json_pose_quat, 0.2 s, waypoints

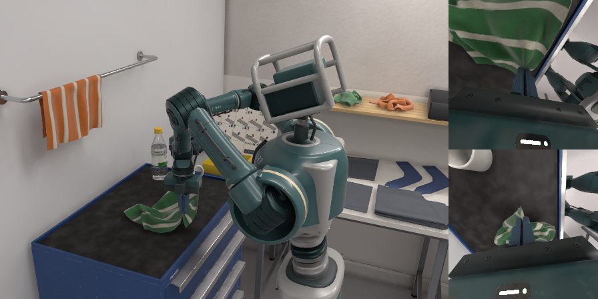R 456 -178 308, 0 0 -100, -100 1 0, 2. L 393 -29 241, -1 0 -100, -99 -17 1, 3. Base. Camera -194 1126 973, 34 -86 -37, -93 -37 2
{"right": {"position": [0.456, -0.178, 0.308], "rotation": [0.001, 0.703, -0.711, 0.000], "gripper": 0.002}, "left": {"position": [0.393, -0.029, 0.241], "rotation": [0.004, 0.765, -0.644, -0.003], "gripper": 0.003}, "base": [0.000, 0.000, 0.000]}

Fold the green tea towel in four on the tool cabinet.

{"right": {"position": [0.456, -0.171, 0.321], "rotation": [0.001, 0.703, -0.711, -0.002], "gripper": 0.000}, "left": {"position": [0.402, -0.016, 0.262], "rotation": [0.004, 0.760, -0.650, -0.003], "gripper": 0.005}}
